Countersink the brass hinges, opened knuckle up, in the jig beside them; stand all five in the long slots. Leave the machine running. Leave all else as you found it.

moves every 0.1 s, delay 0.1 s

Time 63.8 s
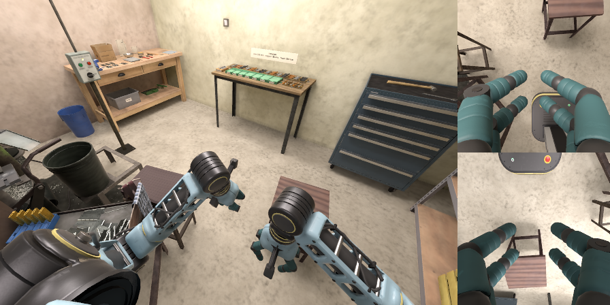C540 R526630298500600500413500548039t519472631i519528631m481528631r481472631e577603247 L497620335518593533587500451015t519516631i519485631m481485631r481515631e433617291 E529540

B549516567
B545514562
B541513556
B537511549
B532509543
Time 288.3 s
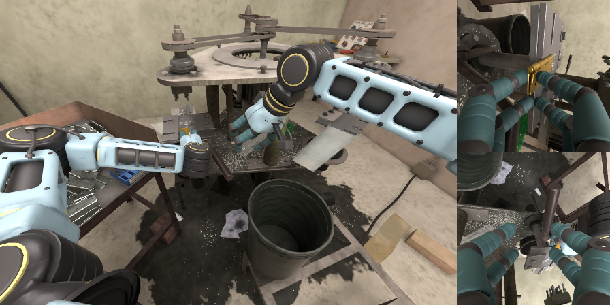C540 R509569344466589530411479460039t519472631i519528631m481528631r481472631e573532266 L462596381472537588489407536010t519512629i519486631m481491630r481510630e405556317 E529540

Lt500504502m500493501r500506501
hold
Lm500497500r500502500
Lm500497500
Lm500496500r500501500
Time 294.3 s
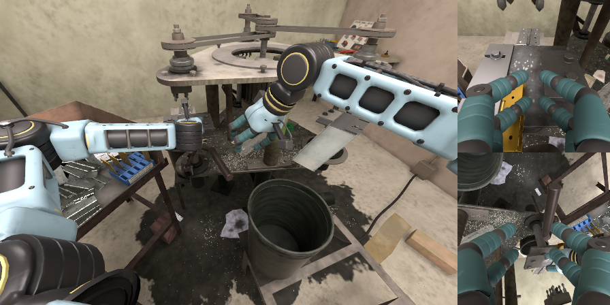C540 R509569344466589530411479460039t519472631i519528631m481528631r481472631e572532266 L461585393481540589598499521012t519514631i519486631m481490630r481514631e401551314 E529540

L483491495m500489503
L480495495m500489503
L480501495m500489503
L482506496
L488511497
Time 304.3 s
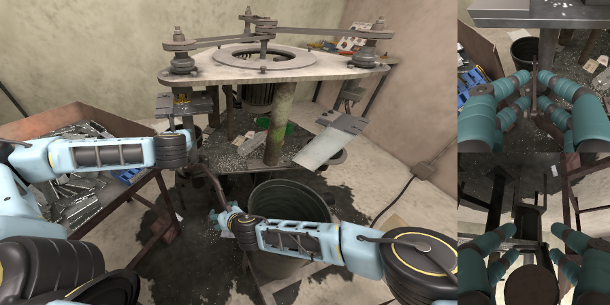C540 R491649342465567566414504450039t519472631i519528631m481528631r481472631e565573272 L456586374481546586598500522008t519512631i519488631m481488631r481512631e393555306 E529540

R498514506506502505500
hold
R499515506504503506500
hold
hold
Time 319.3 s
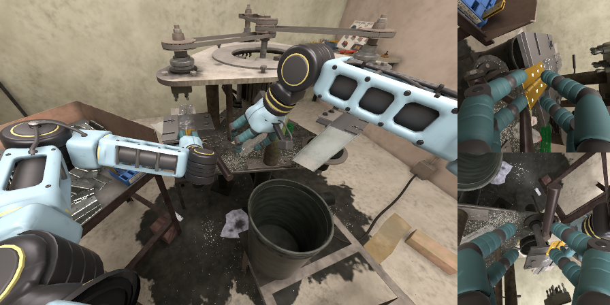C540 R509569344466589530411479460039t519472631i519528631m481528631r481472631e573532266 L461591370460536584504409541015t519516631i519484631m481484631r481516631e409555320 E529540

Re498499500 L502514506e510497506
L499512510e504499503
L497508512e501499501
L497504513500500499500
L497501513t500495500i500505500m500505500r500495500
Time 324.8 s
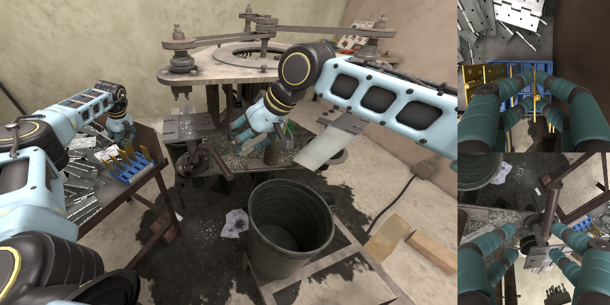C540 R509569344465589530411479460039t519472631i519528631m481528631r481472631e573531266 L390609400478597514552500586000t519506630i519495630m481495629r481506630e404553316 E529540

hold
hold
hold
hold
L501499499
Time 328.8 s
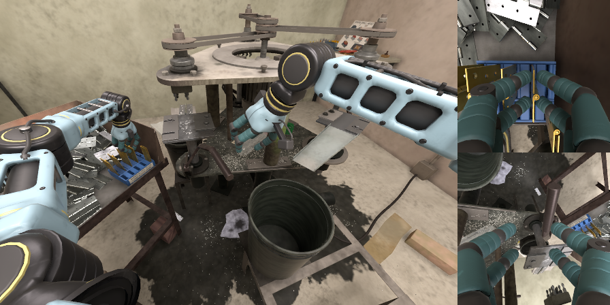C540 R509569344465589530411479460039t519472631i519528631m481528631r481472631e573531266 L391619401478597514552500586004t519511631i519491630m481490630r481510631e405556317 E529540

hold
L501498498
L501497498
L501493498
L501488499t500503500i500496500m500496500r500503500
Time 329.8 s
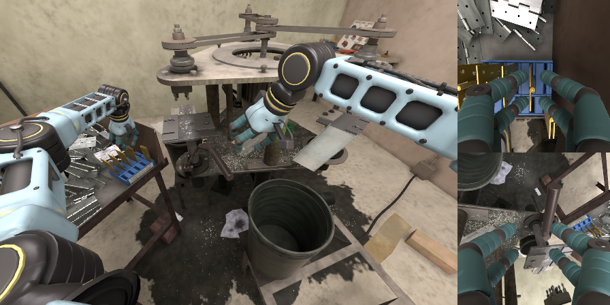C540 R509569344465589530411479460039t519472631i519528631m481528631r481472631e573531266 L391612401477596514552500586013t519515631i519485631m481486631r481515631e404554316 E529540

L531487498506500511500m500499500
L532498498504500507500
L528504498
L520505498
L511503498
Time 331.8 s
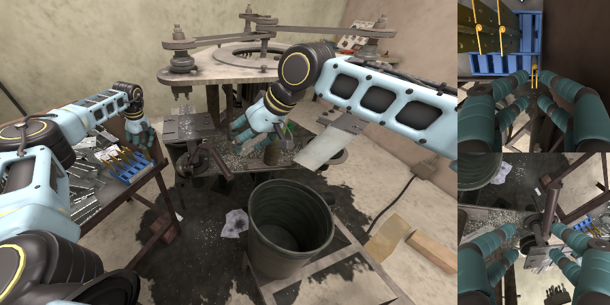C540 R509569344466589530411479460039t519472631i519528631m481528631r481472631e573531266 L410613397492600505551500586012t519514631i519486631m481487631r481512631e406554318 E529540

L502514499
L503511499r500503500
L503508500t500496500i500506500m500505500r500496500
Lr500496500
Lt500496500i500506499m500505500r500496500
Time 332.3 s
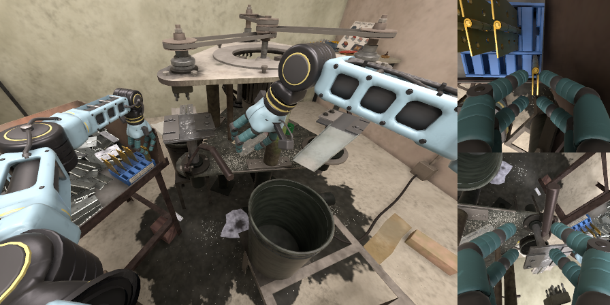C540 R509569344466589530411479460039t519472631i519528631m481528631r481472631e573531266 L411617397494600505551499586010t519513631i519487631m481487631r481510631e407555318 E529540

Lt500501500i500501500m500505500r500496501
Lt500501500m500505500r500498501
Lt500496498i500507497m500506497r500496498
Lt500487495i500519491m500517491r500485491
Lt500480490i500528483m500527482r500475482
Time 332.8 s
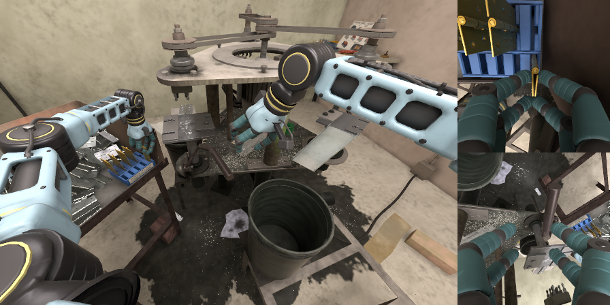C540 R509569344465589530411479460039t519472631i519528631m481528631r481472631e573531266 L411618397493600505551500586003t519511631i519491631m481492631r481504631e407555318 E529540

Lt500480489i500530481m500529481r500473481
L502499499500500501500
L501497499t500481490
L501494499
L501488499
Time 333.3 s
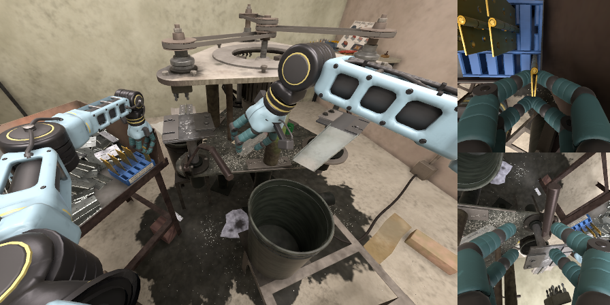C540 R509569344465589530411479460039t519472631i519528631m481528631r481472631e573531266 L411618397493600504551500586001t519509630i519492631m481493631r481503630e407555318 E529540

L501480498
L501474498
L501473498t500484492i500527484m500525484r500477485
L501478499t500490496i500518491m500517491r500485492
L500485499t500491497i500516492m500515492r500488493
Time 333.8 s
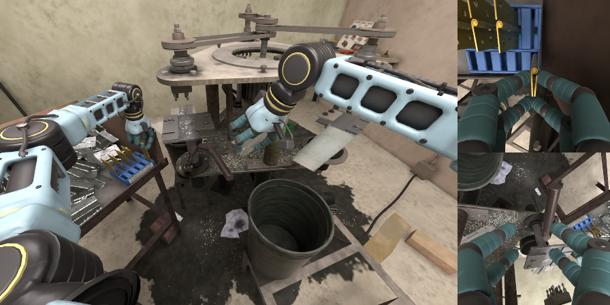C540 R509569344465589530411479460039t519472631i519528631m481528631r481472631e573531266 L411611397493600504551500586001t519509630i519492631m481493631r481503630e406553318 E529540

Lt500489495i500519490m500518490r500484491
Lt500486493i500522488m500521488r500481488
Lt500484492i500525486m500523486r500478486
Lt500483491i500528483m500526484r500476484
L501499498t500481490i500530480m500528481r500474481
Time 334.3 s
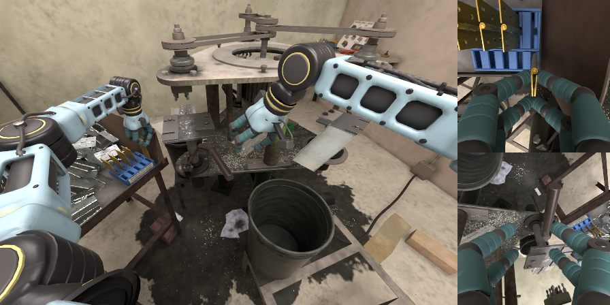C540 R509569344465589530411479460039t519472631i519528631m481528631r481472631e573531266 L411608397492600504551500586001t519509630i519492631m481493631r481503630e406553318 E529540

L501496498
L502486497
L503472497r500474482
L506452496501500500500
L511438494504498499500
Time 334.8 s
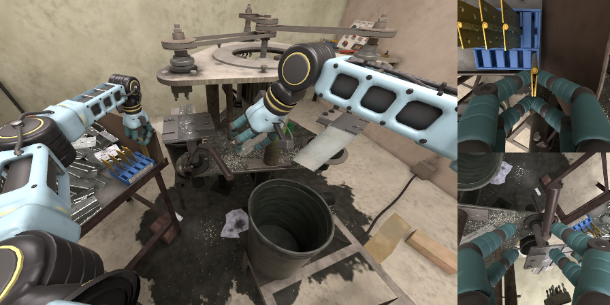C540 R509569344465589530411479460039t519472631i519528631m481528631r481472631e573531266 L411605397492600504551500586001t519509630i519492631m481493630r481503630e406552317 E529540

L521431490510495498500e489484490
L531435483516491498500e479490481
L539448469522487497500
L543462455527484495500
L546474440531482494500
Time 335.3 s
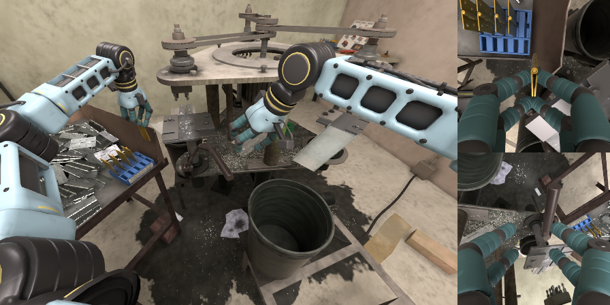C540 R509569344465589530411479460039t519472631i519528631m481528631r481472631e573531266 L419581393493598518544487589001t519509630i519492631m481493630r481503630e400548312 E529540

L548480432534481493500
L550486432535480493500
L553492442535479492500
L556502469536479492500
L558513496537479492500
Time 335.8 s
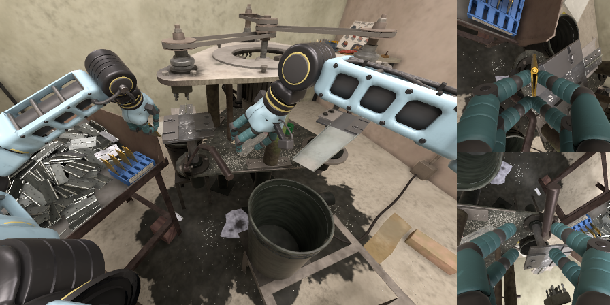C540 R509569344465589530411479460039t519472631i519528631m481528631r481472631e573531266 L439573369489578562516440579001t519509630i519492631m481493630r481503630e387557295 E529540

L560522519537480492500
L558527529535481492500e545485558
L546530530529485493500
L532532525522489495500
L516532516514494498500
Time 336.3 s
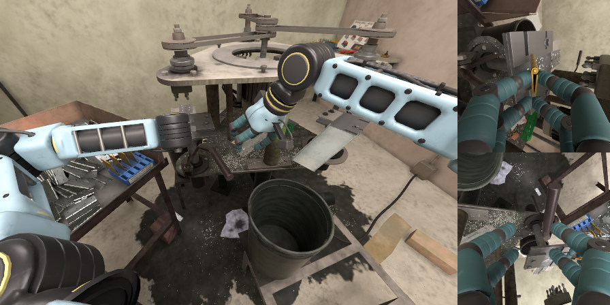C540 R509569344466589530411479460039t519472631i519528631m481528631r481472631e573531266 L459580376476548584493412548001t519509630i519492631m481493630r481503630e398552310 E529540

L507531509508497499500
L501527503
L500524501
L499518499
L499513499t500488495i500523487m500520488r500482489
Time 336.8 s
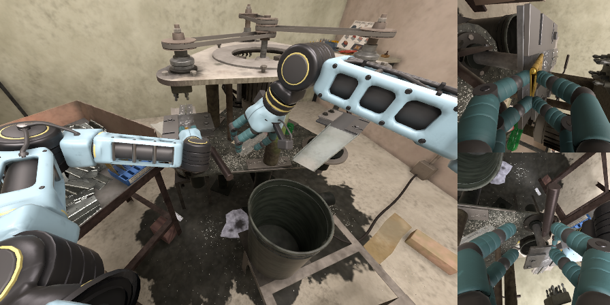C540 R509569344466589530411479460039t519472631i519528631m481528631r481472631e573531266 L462591381472537589488407535000t518508630i519492631m481493630r481503630e405554317 E529540

L499508499t500494498i500516492m500513493r500489494
Lt500496499i500512495m500509496r500492496
Lt500499500i500504499m500503499r500497499
Lt500501500i500500499m500499500r500501500
Lt500503500i500498499m500497500r500503500
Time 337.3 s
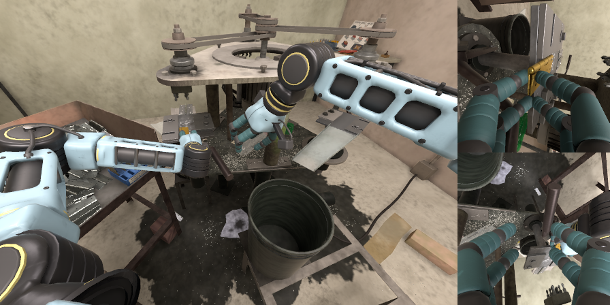C540 R509569344465589530411479460039t519472631i519528631m481528631r481472631e573531266 L462595381472537589488407535003t518509630i519489633m481492631r481505630e405555317 E529540

Lt500505500i500495499m500494500r500506500
Lt500510501i500492499m500492500r500511500
Lt500509501i500494499m500493500
L500499498t500504501r500507501
Li500499500
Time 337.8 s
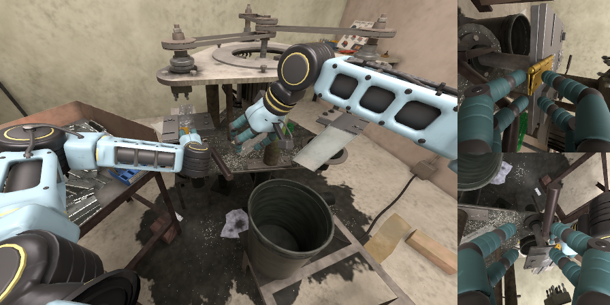C540 R509569344465589530411479460039t519472631i519528631m481528631r481472631e573531266 L462595381472537588488407536021t518519631i519482631m481484631r481515630e405555317 E529540

Lr500502500
Li500501500m500499500
Lr500501500
hold
hold
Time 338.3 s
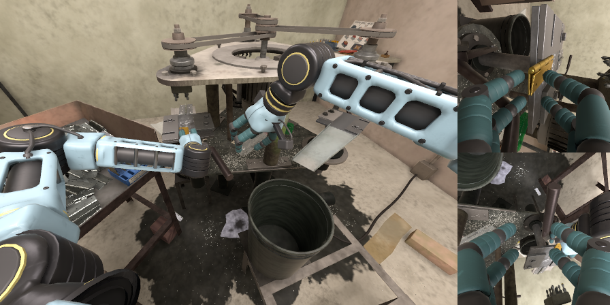C540 R509569344465589530411479460039t519472631i519528631m481528631r481472631e573531266 L462595381472537588488407536021t518518631i519482631m481483631r481517631e405555317 E529540

hold
L501499495m500499500
L501499491
L501496484
L501493480500501501500
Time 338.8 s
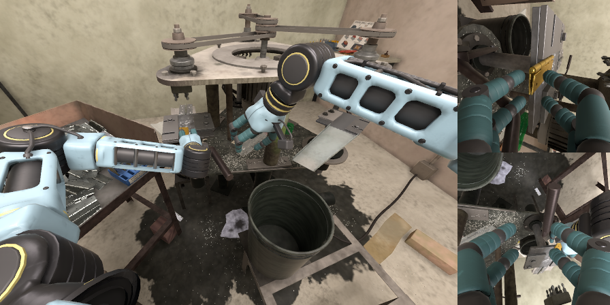C540 R509569344465589530411479460039t519472631i519528631m481528631r481472631e573531266 L462595379472537588488407536020t518518631i519482631m481482631r481518631e405555317 E529540

L499488480498504508500
L498484483495508516500
L496482488491514529500
L495482493488519540500
L494484496486523547500
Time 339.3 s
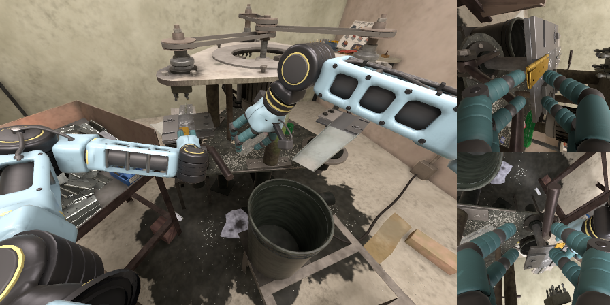C540 R509569344465589530411479460039t519472631i519528631m481528631r481472631e573531266 L462591374473537589504408540020t518518631i519482631m481482631r481518631e402555315 E529540

L494485497486524549500t500496500i500504500m500504500r500496500
L495486500486525550500t500495498i500508497m500508497r500492497
L496487504485526551500t500497500i500503500m500504500r500497500
L499490511485526552500t500494498i500510497m500509497r500491497
L501493517485526551500t500500501i500499501m500499501r500501501
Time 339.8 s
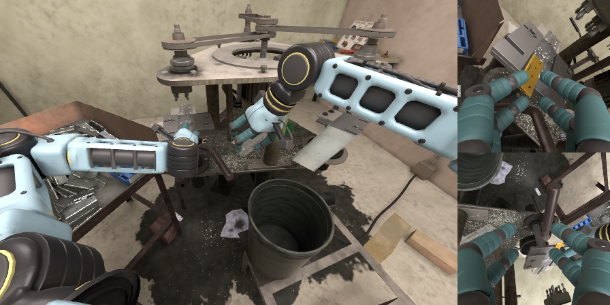C540 R509569344465589530411479460039t519472631i519528631m481528631r481472631e573531266 L459586373477538590569442542011t518514630i519487630m481487630r481513630e397554310 E529540

L503496518487522544500t500495498i500508497m500508497r500492497e503494502
L503497515490517535500t500502501i500496502m500496502r500504502e504493504
L502497509494511522500
hold
hold
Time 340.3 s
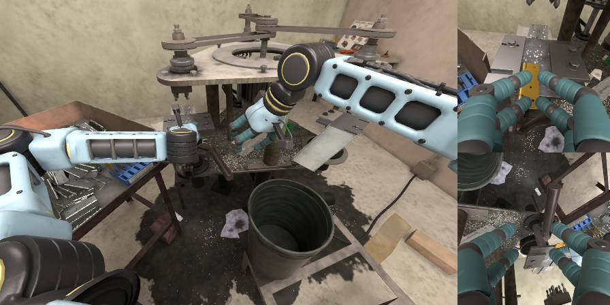C540 R509569344465589530411479460039t519472631i519528631m481528631r481472631e573531266 L460584380480541589597498523009t518513631i519488631m481488631r481512631e398552311 E529540

hold
Li500499500
hold
hold
L501499500
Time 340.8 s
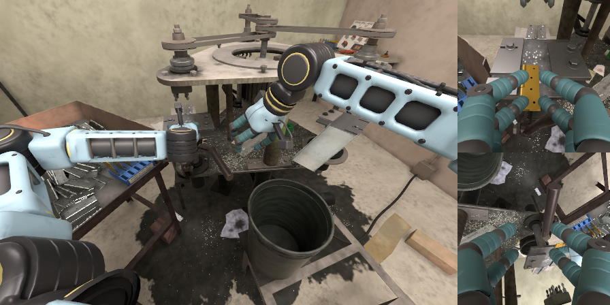C540 R509569344465589530411479460039t519472631i519528631m481528631r481472631e573531266 L460584380480541589598500522011t518514631i519486631m481486631r481514631e398552310 E529540

L505500508
L510501517
L514502526
L517502531
L517503531
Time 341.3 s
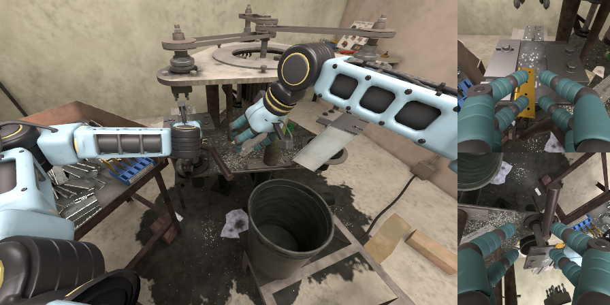C540 R509569344466589530411479460039t519472631i519528631m481528631r481472631e573531266 L463584386480541589598500522012t518514631i519486631m481486631r481514631e403550315 E529540

L516504528
L512508519
L507511509
L500512501
L495510497
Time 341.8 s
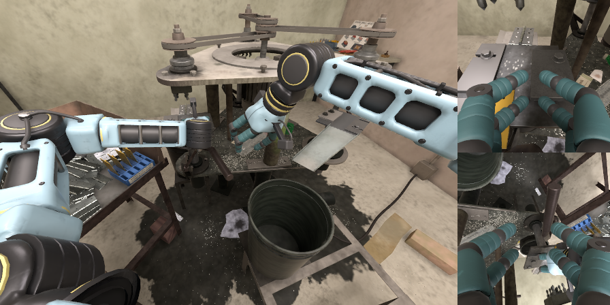C540 R509569344466589530411479460039t519472631i519528631m481528631r481472631e572531266 L468587395480541589598500522012t518514631i519486631m481486631r481514631e408550319 E529540

L491507496
L490503496
L490501496
L491500497
L492500497
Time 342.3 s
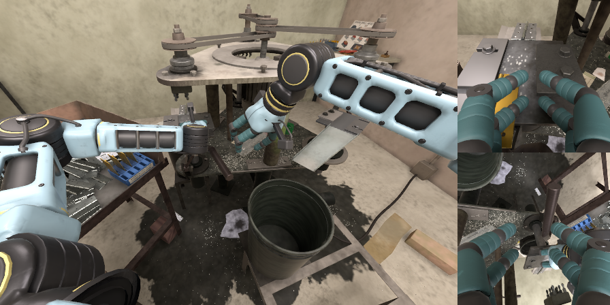C540 R509569344465589530411479460039t519472631i519528631m481528631r481472631e573531266 L465590394480541589598500522012t518514631i519486631m481486631r481514631e406551318 E529540

L494499498
L496497498
L497494498m500495502
L498491498m500494502
L498488498m500492502
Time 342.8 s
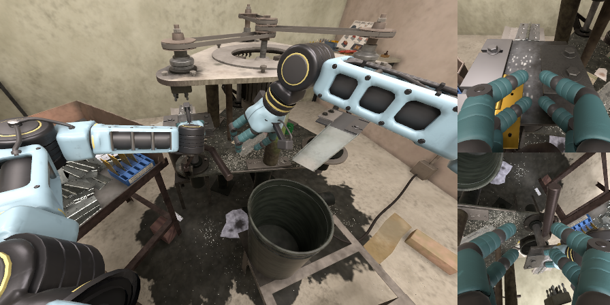C540 R509569344465589530411479460039t519472631i519528631m481528631r481472631e572531266 L463589393480541589598500522012t518514631i519486631m481491630r481514631e404551316 E529540

L496486498
L493485497m500491503
L489485496m500490503
L485487496m500490503
L483490495m500489503
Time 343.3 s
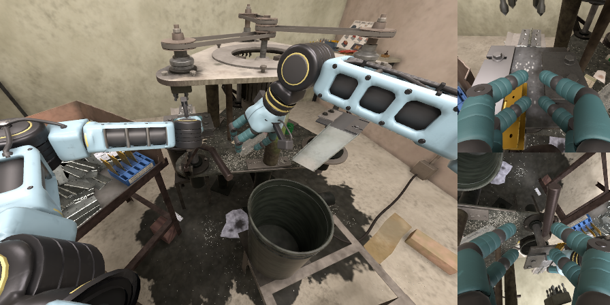C540 R509569344465589530411479460039t519472631i519528631m481528631r481472631e572531266 L461585393480541589598499522012t518514631i519486631m481489630r481514631e402551314 E529540

L481495495
L480500495m500490503
L482505495
L488510497
L495512497m500501500
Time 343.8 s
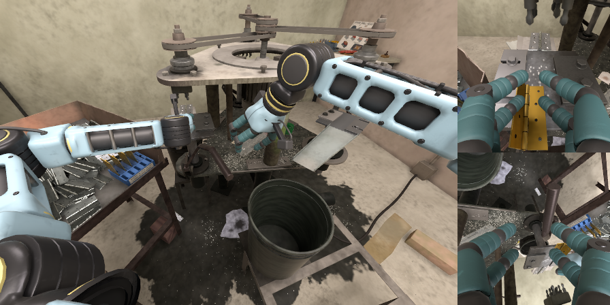C540 R509569344465589530411479460039t519472631i519528631m481528631r481472631e573531266 L454583391480541589598500522012t518514631i519486631m481479633r481514631e396554308 E529540

L502512498m500505498
L506511500m500507498
L509508501m500507498
L510506501m500506498
L511504501e510493509
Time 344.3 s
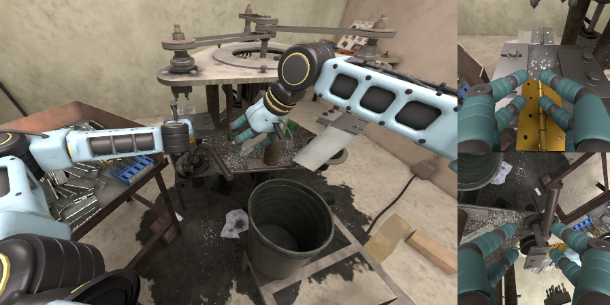C540 R509569344465589530411479460039t519472631i519528631m481528631r481472631e573531266 L454588392480541589598500522012t518514631i519486631m481485632r481514631e397554310 E529540

L512503501e511494511
L513502502m500500501e512492511
L513501502m500499501e512495511
L512499502
L510499501
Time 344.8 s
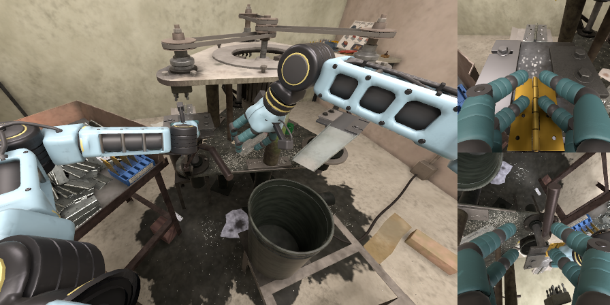C540 R509569344465589530411479460039t519472631i519528631m481528631r481472631e573531266 L459589393480541589598500522012t518514631i519486631m481487631r481514631e401551314 E529540

hold
L503499499
L499500498m500501499
L497500498
L496496496m500502499
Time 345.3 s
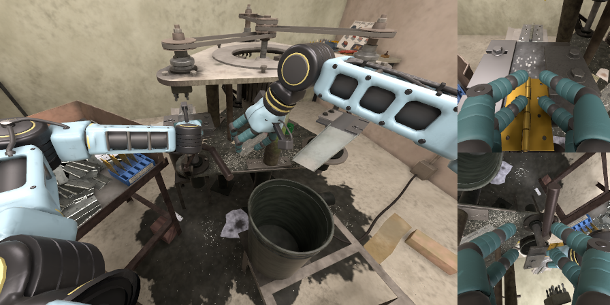C540 R509569344465589530411479460039t519472631i519528631m481528631r481472631e573531266 L461589393480541589598500522012t518514631i519486631m481485632r481514631e402551315 E529540

L497492494t500496501i500505500r500495500
L499490486t500496500
L501491477t500495500i500505500r500495500
L503494471t500494500i500506500m500499500r500495500
L505497469i500505500r500495500
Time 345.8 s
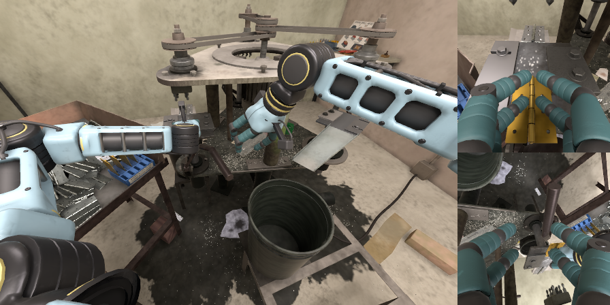C540 R509569344465589530411479460039t519472631i519528631m481528631r481472631e573531266 L460587390480541589598500522003t518510631i519490631m481486631r481509631e400552313 E529540

L505499471t500498499i500504498m500504499r500496498
L505500474t500491495i500514493m500516494r500486493
L504500482t500496498i500506497m500508498r500495498
hold
hold
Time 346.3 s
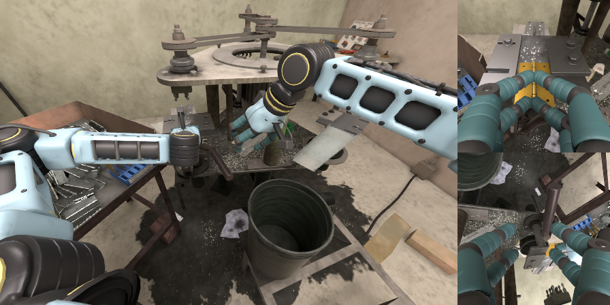C540 R509569344465589530411479460039t519472631i519528631m481528631r481472631e573531266 L461587379480541589598500522000t518506631i519494631m481490630r481503630e399552312 E529540

Lt500497499m500503499
hold
L500499498
Lt500498499i500504498
hold
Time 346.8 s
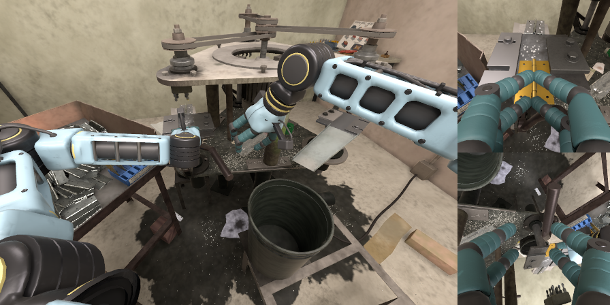C540 R509569344465589530411479460039t519472631i519528631m481528631r481472631e573531266 L462587378480541589598500522000t518506631i519494631m481490630r481503630e399552312 E529540

L500500497
L501501495
L501503493
L501505492
L500507495
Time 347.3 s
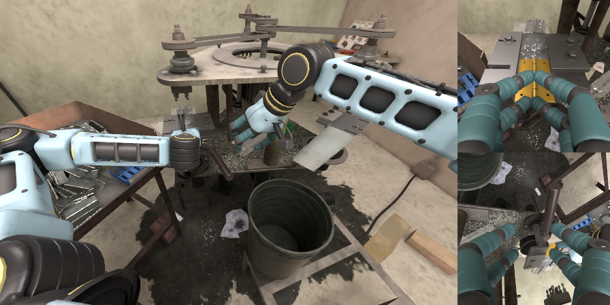C540 R509569344465589530411479460039t519472631i519528631m481528631r481472631e573531266 L462587377480541589598500522000t518507631i519494631m481490630r481503630e399553312 E529540

L499507499
L498505507
L496503515
L494501523
L493500529
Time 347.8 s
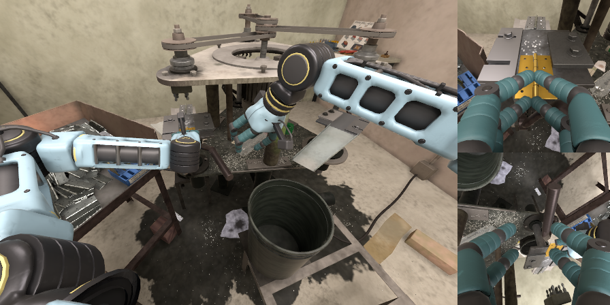C540 R509569344465589530411479460039t519472631i519528631m481528631r481472631e573531266 L461590379480541589598500522000t518507631i519494631m481490630r481503630e399553312 E529540

L492499532
L492499533t500498499
L491499534
L491499535501500500500
L492499533i500503498
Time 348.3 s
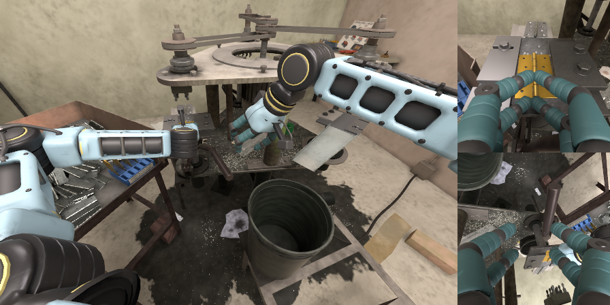C540 R509569344465589530411479460039t519472631i519528631m481528631r481472631e573531266 L458590392480541589598500522000t518507631i519494631m481490630r481503630e400553313 E529540

L493498528
L495498521e505495504
L496498515
L498498509
L499499506
